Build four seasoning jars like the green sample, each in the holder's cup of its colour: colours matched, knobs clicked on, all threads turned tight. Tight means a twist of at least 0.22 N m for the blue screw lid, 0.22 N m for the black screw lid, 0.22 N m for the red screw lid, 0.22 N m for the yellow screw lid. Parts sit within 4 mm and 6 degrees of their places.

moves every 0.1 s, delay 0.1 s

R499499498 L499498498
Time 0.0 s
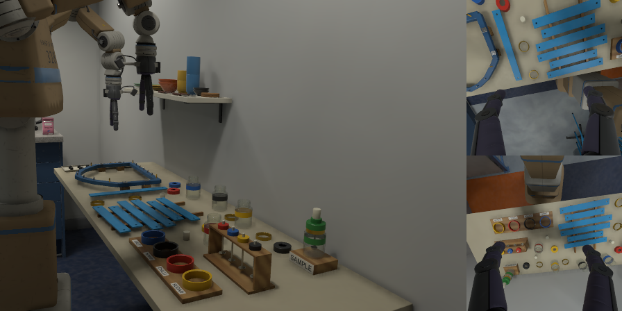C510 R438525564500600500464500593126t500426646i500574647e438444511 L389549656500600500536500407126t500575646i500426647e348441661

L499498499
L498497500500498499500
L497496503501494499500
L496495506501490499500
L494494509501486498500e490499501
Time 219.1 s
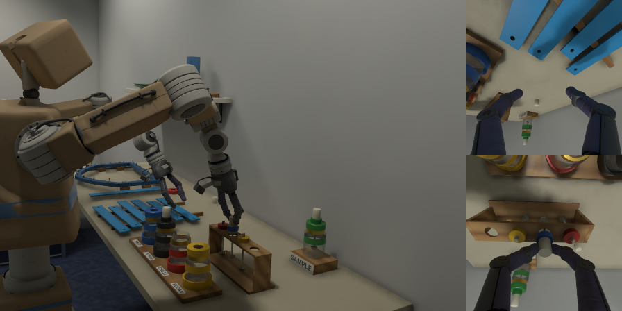C510 R504595534525595517449498586014t500485644i500516645e475509473 L457606606550585486526500597072t500544646i500456646e377532644

hold
hold
hold
R500488499500500499500
R501478499501500499500
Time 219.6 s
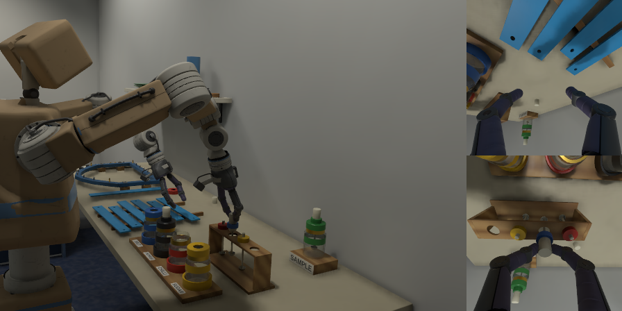C510 R504593534525595517449498586014t500485644i500516645e474508472 L457606606550585486526500597072t500544646i500456646e377532644

R500471499501500499500
R499469499
R499470499
R498470501500499500500
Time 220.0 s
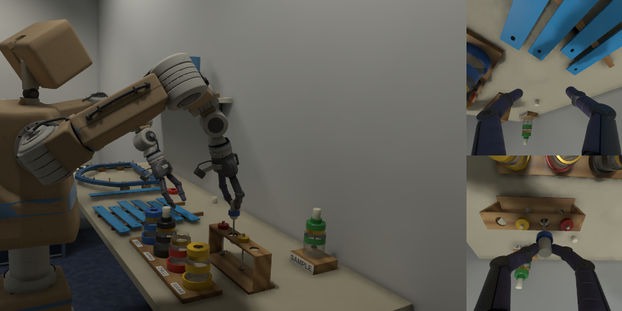C510 R505583534526595518449498586014t500485644i500516645e472503470 L457606606550585486526500597072t500544646i500456646e377532644

R492468504499492501500
R483466509499485501500
R470473516499482501500e486484507
R459481523499483501500
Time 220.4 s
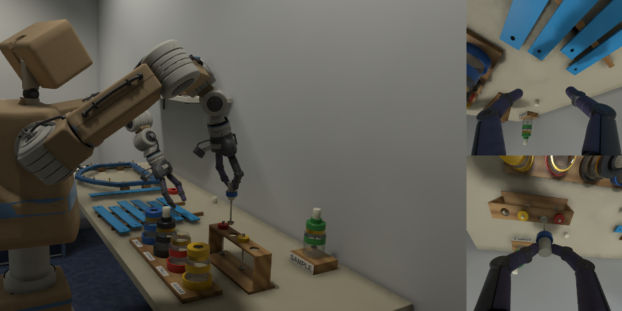C510 R501570536523595520440498580014t500485644i500516645e467496470 L457606606550585486526500597072t500544646i500456646e377532644

R453488527500485501500
R452493528500487501500
R452496528500489501500
R450497528500490501500
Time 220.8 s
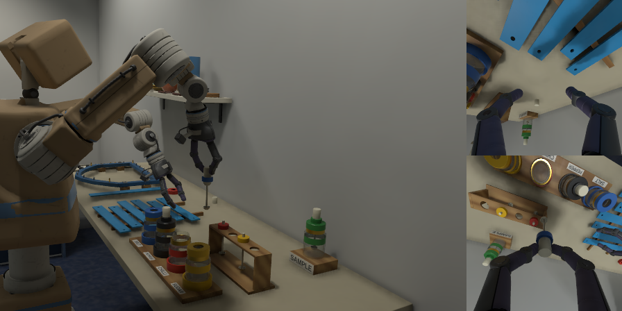C510 R483564547518596524424498565014t500485644i500516645e462492475 L457606606550585486526500597072t500544646i500456646e377532644

R451499527501490500500e486496523
R452501527501489500500e485497524
R452503528501487501500e486500526
R454506526501486501500
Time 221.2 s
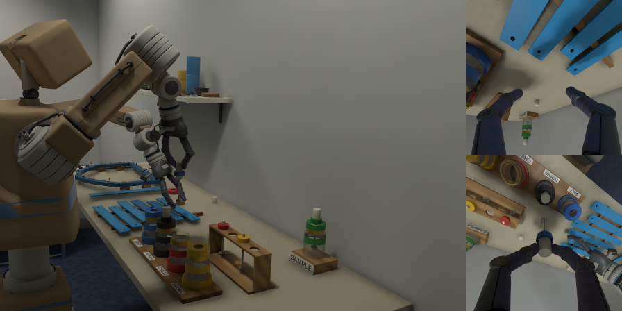C510 R461564559514595526414498552014t500485644i500516645e455490485 L457606606550585486526500597072t500544646i500456646e377532644

R462513521502482500500
R471518515502480500500
R485512507502487500500
R495503501
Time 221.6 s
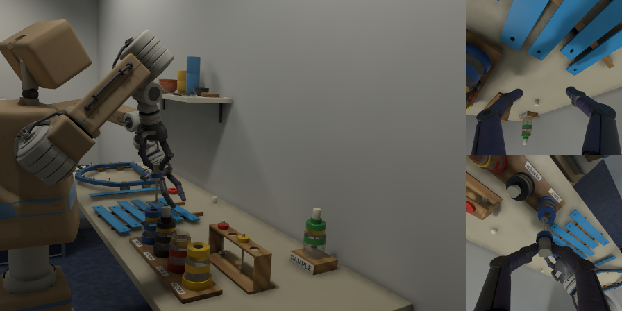C510 R444570568507595530404498529014t500485644i500516645e452492494 L457606606550585486526500597072t500544646i500456646e377532644

hold
hold
hold
hold
R501499498
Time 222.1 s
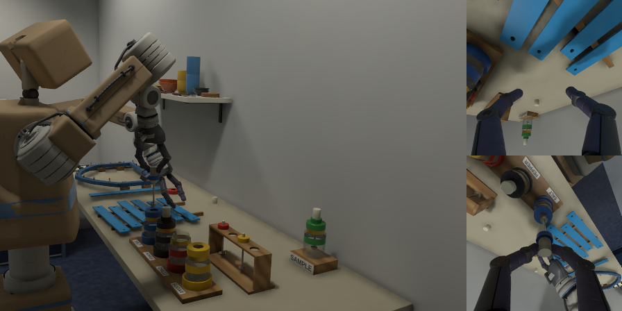C510 R443571569506595531403497525014t500485644i500516645e453492494 L457606606550585486526500597072t500544646i500456646e377532644

hold
hold
R499499498
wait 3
R500503498499500500500
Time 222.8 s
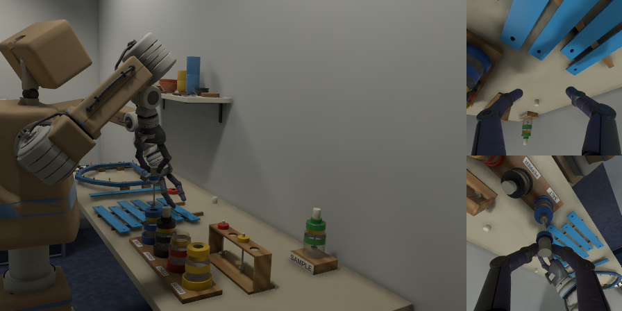C510 R444571569506595531403497526014t500485644i500516645e453492494 L457606606550585486526500597072t500544646i500456646e377532644

R501507498498500501500
R500510499
R500514499
R499521498
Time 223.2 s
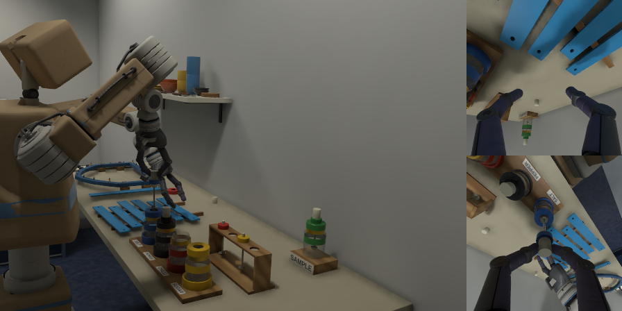C510 R444575569505595529403497526014t500485644i500516645e454494495 L457606606550585486526500597072t500544646i500456646e377532644

R499528498
R499531499
R500530498e506515510
R499528498
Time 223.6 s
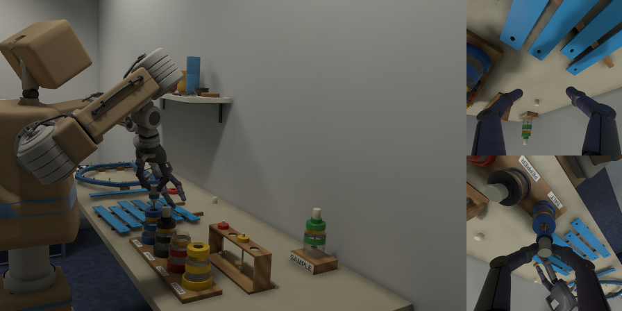C510 R444587569505596529403497526014t500485644i500516645e457500499 L457606606550585486526500597072t500544646i500456646e377532644

R499523498
R499513498
hold
hold
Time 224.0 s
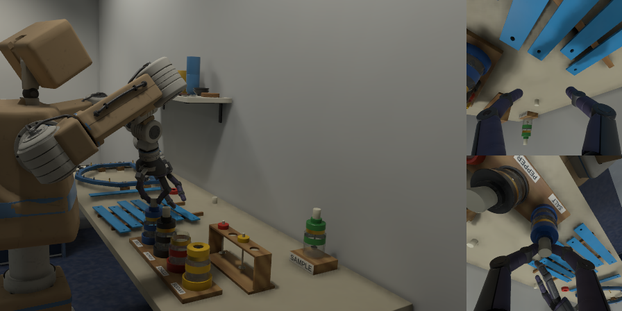C510 R444595569505595529403497526014t500485644i500516645e459505501 L457606606550585486526500597072t500544646i500456646e377532644

Rt500521490i500467483
Rt500501500i500499500
R500499499t500498500i500501500
R500497498t500496500i500503500
R500484495500502499500t500492500i500507500
R503471492500506498500t500490501i500509501
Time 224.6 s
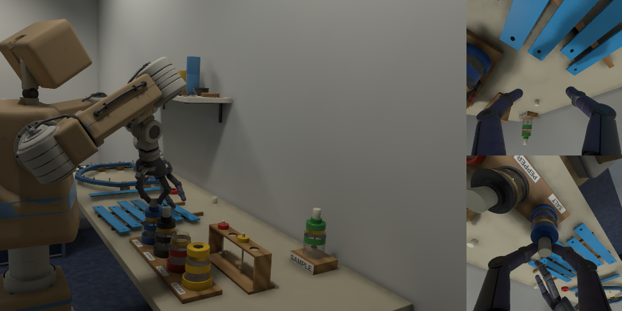C510 R444595569505595529403497526020t500482644i500519645e459505501 L457606606550585486526500597072t500544646i500456646e377532644

R518472490501514496500t500493501i500507501
R536482489502520495500t500497501
R547494489502520496500t500499501
R551502489502516496500e510504490
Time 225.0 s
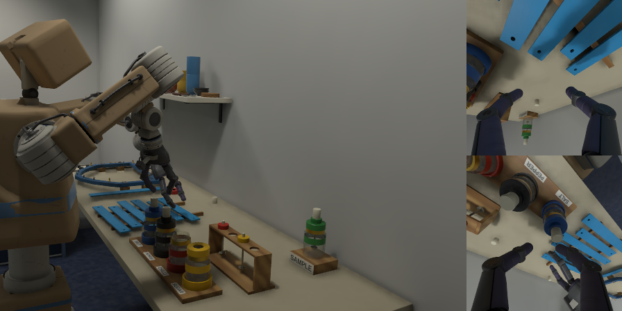C510 R452585566515595529410501543037t500473645i500527646e458499497 L457606606550585486526500597072t500544646i500456646e377532644

R550508489502512497500
R550510489502510497500
R549512489502509497500
R549513489502509497500
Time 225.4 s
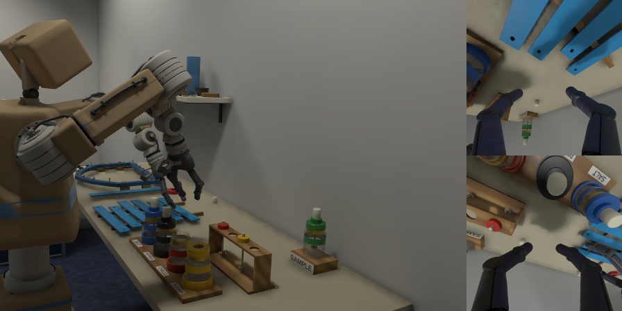C510 R474588562524593528420503560038t500472646i500527646e463502492 L457606606550585486526500597072t500544646i500456646e377532644

R548515489503510497500
R548516488503510496500
R547518489504512496500e511519498
R544520490505514495500
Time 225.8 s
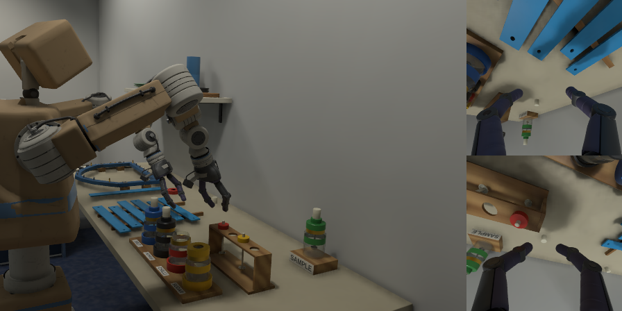C510 R493594559530591527428503569038t500472646i500527646e470509489 L457606606550585486526500597072t500544646i500456646e377532644

R535524492507516494500e512528501
R524524494507516494500e511529501
R512515496505511496500e506519502
Re502509502
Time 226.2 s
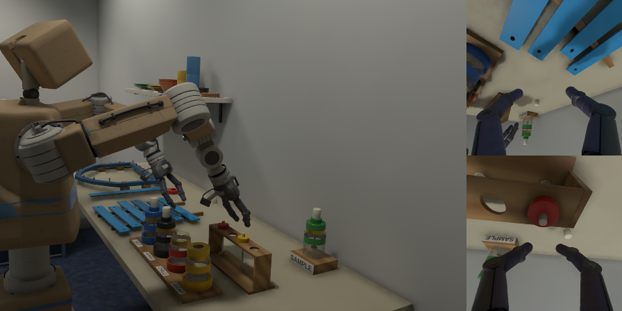C510 R512605556543586526446501584038t500472646i500527646e474519489 L457606606550585486526500597072t500544646i500456646e377532644

hold
hold
hold
hold
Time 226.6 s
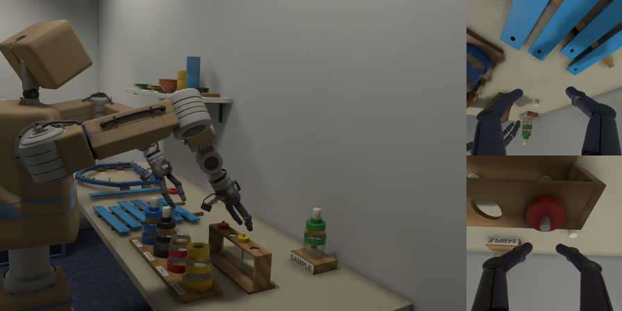C510 R513606556545585526450500586038t500472646i500527646e475521489 L457606606550585486526500597072t500544646i500456646e377532644

R499499500
R498499500
hold
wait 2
B500502500
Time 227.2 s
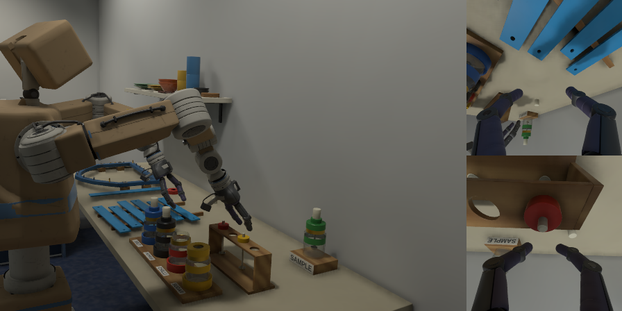C510 R512606556545585526450500586038t500472646i500527646e475521489 L457606606550585486526500597072t500544646i500456646e377532644

B501507500
B503515500
B505524500
B506532500
